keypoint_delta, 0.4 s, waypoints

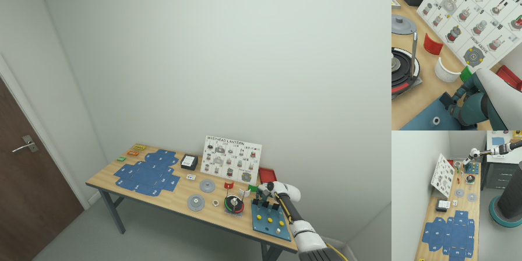R 380 739 516, -17 98 -2, -12 0 99, 0, tips 15 36 124, 16 56 125, 6 44 72, -10 40 64, -21 39 58. Base. Head -12 27. Camera 1592, 0 45 89, 100 0 0

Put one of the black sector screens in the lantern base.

R493442502498500501500500502t501510497i501490497m500500496r500500495l501500496 B500500500
